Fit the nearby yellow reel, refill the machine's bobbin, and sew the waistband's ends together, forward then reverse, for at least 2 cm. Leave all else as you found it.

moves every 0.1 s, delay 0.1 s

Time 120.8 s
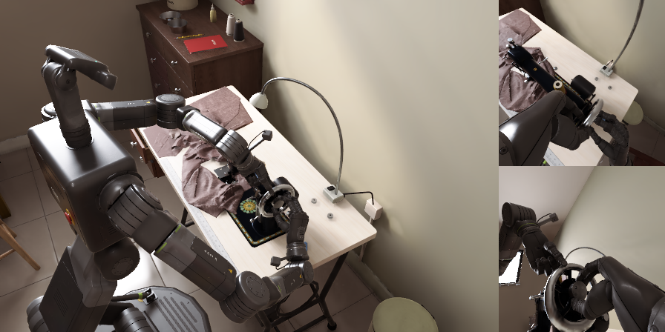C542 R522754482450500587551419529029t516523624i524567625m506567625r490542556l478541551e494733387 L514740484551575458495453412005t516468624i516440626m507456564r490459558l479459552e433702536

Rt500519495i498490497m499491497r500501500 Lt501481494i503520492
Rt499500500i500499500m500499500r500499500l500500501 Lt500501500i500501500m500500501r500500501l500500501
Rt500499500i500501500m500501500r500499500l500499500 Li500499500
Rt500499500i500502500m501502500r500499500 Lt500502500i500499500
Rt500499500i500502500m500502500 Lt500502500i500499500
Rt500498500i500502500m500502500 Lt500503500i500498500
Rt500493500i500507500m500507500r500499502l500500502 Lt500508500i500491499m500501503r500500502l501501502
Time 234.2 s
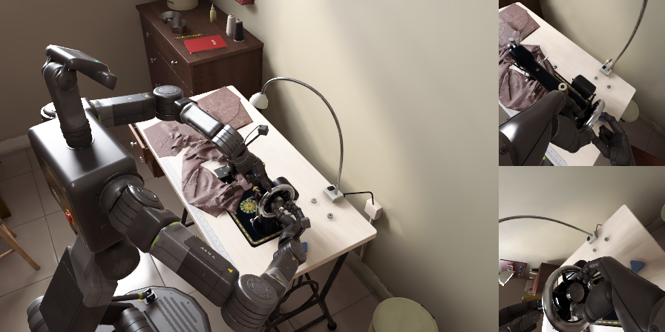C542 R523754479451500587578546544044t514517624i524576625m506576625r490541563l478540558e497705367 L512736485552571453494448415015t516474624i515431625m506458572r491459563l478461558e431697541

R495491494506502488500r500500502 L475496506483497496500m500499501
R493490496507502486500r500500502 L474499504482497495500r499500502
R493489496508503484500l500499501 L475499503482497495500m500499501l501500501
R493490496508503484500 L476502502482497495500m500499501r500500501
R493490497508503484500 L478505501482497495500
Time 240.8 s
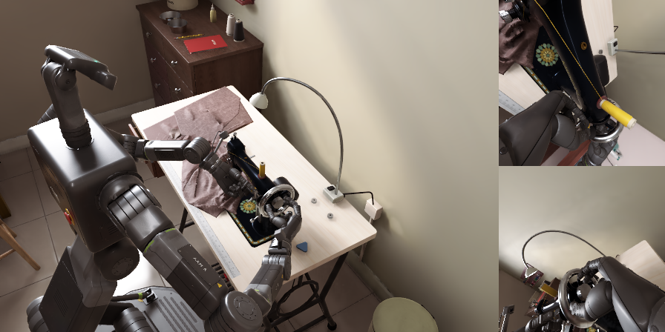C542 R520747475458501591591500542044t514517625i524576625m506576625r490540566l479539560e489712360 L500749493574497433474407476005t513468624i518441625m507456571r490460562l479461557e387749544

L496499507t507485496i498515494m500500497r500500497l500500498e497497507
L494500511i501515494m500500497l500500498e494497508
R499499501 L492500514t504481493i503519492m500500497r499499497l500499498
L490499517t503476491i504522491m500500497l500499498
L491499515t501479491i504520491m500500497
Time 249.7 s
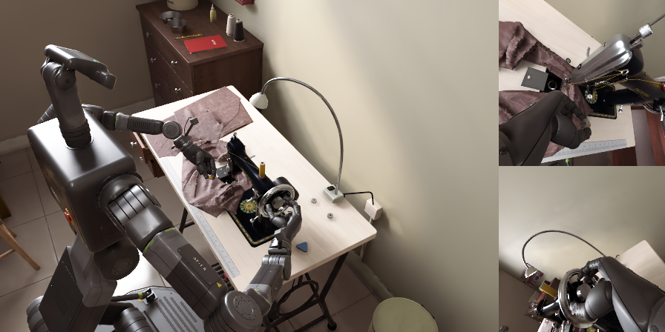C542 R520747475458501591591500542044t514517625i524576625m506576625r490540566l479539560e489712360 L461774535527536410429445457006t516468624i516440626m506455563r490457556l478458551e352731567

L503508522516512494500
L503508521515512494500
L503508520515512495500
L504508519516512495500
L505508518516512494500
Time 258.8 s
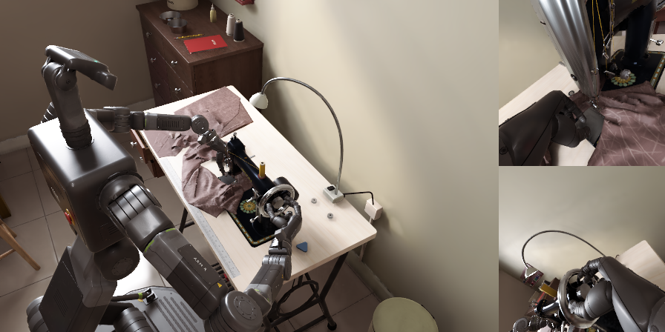C542 R520747475458501591591500542046t533525625i525589625m506583627r490539570l479539561e489712360 L475793561500595469400500501001t515465624i516441625m506457574r490460566l479461560e376732565

Rt519565456i501545474m498562476r493595531l483565537
Rt489553462i500524481r495589501l481577513
Rt486528479i500509491l487561485
Rt493508495i499499501m500502497l496525484
Rt500492507i494478519m499480514r500495503l499506494
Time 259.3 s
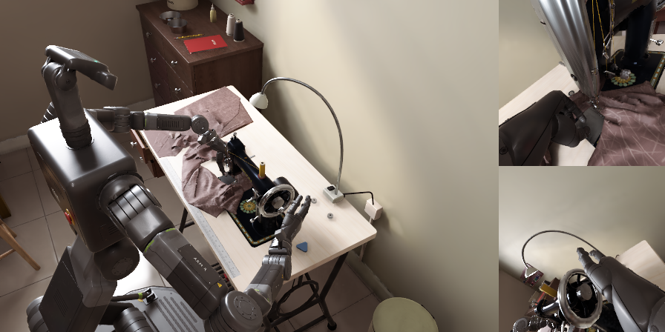C542 R520747475458501591591500542030t559601575i526641599m504651605r483638605l460618590e489712360 L475793561500595469400500501001t515465624i516441625m506457574r490460566l479461560e376732565

Rt494479513i491445529m499432519r502456516l502484510
Rt482466511i492420522m501402488r505414497l511441512
Rt470457500i497431507m503421459r506415460l517422483
Rt471463495i500459497m502461452r505450447l514441461
Rt480476492i501483496m501491474l510477462
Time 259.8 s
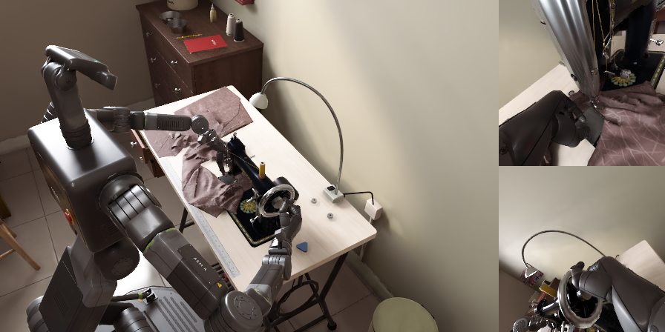C542 R520747475458501591591500542000t542569588i516564628m505553600r488553602l468561599e489712360 L475793561500595469400500501001t515465624i516441625m506457574r490460566l479461560e376732565

Rt490489497i500496499
Rt497498498i500497499r500500497l501500495
R498499502t498499498i500499500 L500496502
R496499506t499499498 L502490505499499500500e502493504
R493499511 L506481509496497499500
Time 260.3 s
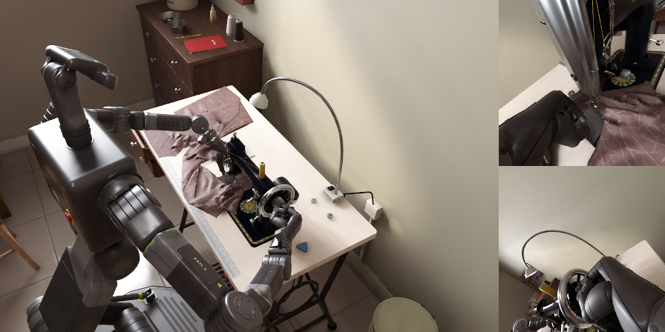C542 R520747475458501591591500542000t522545582i517548625m506544575r490540566l478538560e489712360 L475793561500595469400500501001t515465624i516441625m506457574r490460566l479461560e377732565

R490498515 L511475510492494498500
R489499515 L515471511488492498500
R491499512 L516469511486490498500
R493500507 L517468511485489497500
R493502501 L518468510485489497500
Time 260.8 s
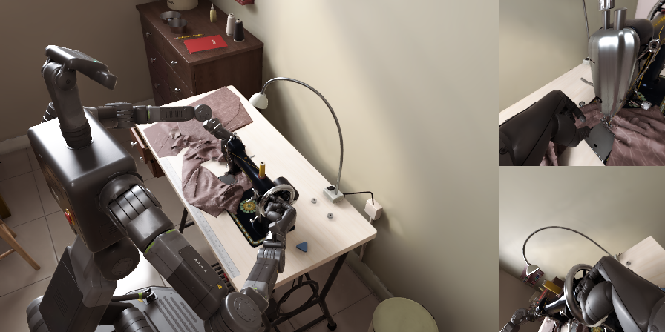C542 R516747481458501591591500542000t521544580i517547624m506544575r490540566l478538560e489717362 L482781566506589455401502489001t515465624i516441625m506457574r490460566l479461560e380728567

R491506497 L519470507486490498500
R490511495 L521472502487490498500
R491515495 L524479492489491498500
R493519496 L527487482491493498500
R496519498 L525492477493495498500e516500493
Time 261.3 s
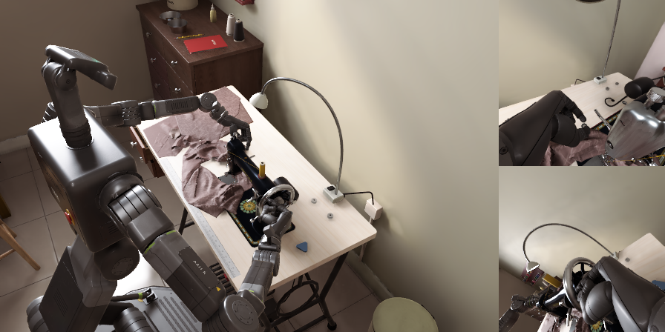C542 R512752480458500591591500542000t521544580i517548625m506544575r490540566l478538560e487720362 L495766566520575437405501470001t515465624i516441625m506457574r490460566l479461560e389727565

R500515500 L519496481496497499500
R501511502 L510497489498498500500
R501507502 L503499495
R501503502 L499501500
L498505501
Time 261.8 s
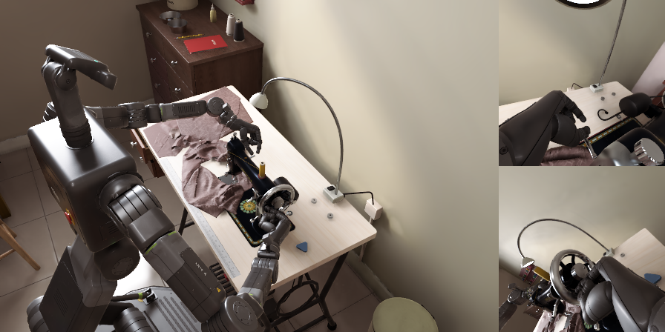C542 R512759480458500591591500542000t521544580i517547624m506544575r490540566l478538560e487723364 L502764559524571433406500466001t515465624i516441625m506457574r490460566l479461560e392726563

Ri500502501 L498509500
L498511499
L498512500
Ri499503501 L498513501
L498514501
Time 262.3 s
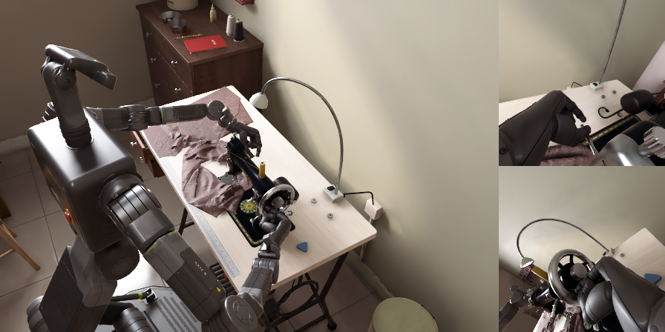C542 R513759480458501591591500542000t521544580i518547624m506544575r490540566l478538560e487723364 L502768559524571433406500466000t518464624i516441625m506457574r490460566l479461560e393728562

L498514501t495502500
L497511502t494502500
hold
Ri500499500 Lt500500501
Lt501500500
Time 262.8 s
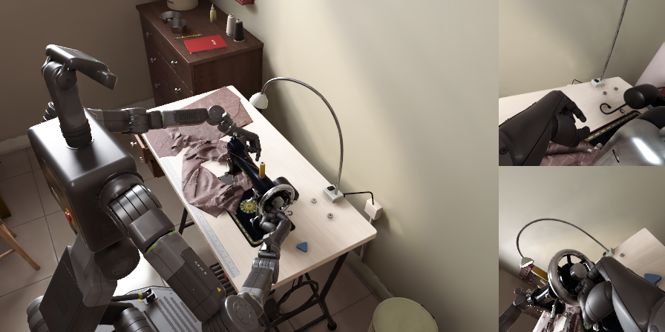C542 R513759481458501591591500542000t521544580i517549625m506544575r490540566l478538560e487723364 L501774559524571433406500466001t514465624i516441625m506457574r490460566l479461560e393730560

Lt501500500
hold
hold
L499498500
R498498499
hold
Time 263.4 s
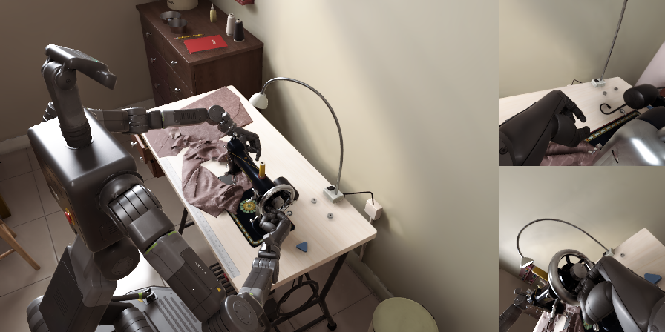C542 R513759480458501591591500542000t521544580i517548625m506544575r490540566l478538560e487723364 L502773559524571434406500466001t515465624i516441625m506457574r490460566l479461560e393730560

hold
hold
R505507504 L493498505t500506500i499494500
R514513509 L485497511t500508500i499492500
R527509517 L472495518
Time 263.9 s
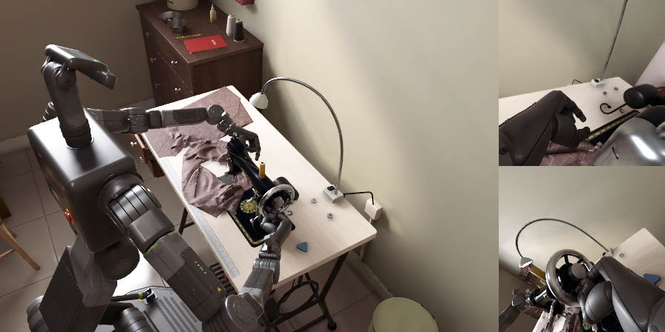C542 R514761481458500591591500542000t521544580i517547624m506544575r490540566l478538560e487723365 L500773560524571434406500466005t515468624i515439625m506457574r490460566l479461560e393730560

R536497522i500502501 L461494520
R531474519 L453495512e452501516
R516456510 L449495499e445500514
R490455495i499507502 L446495488e441498510
R468467483i499506502 L446494483498499500500e442495506
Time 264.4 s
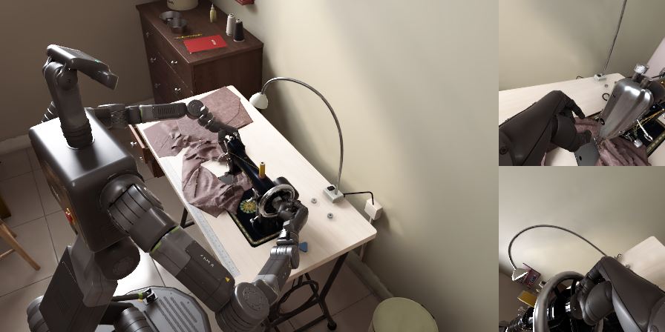C542 R525749488458501591591500542000t521544580i518547624m506544575r490540566l478538560e493720369 L476770564524571434406500466013t515473624i515434625m506457574r490460566l479461560e366730568

R459497478i499504501 L453496480495496501500e449493503
R464521481i499502500 L462497479492493503500
R485540492i499500500 L476498481490490504500
R507546504i500494498 L488499484488488505500
R530532517i499500500 L497501486487487506500
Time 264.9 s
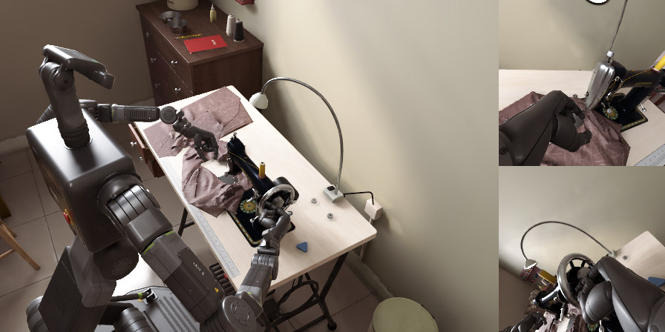C542 R513756480458501591591500542000t521544580i517549625m506544575r490540566l478538560e487721363 L459769555530565430411492455013t515473624i515434625m506457574r490460566l479461560e348727569

R541509524i499502501 L500501487486486506500
R535479521 L500500487486486505500
R519460512i498507502 L499500486487486505500
R493456497 L498500486487486506500
R471466484 L498499485487486506500
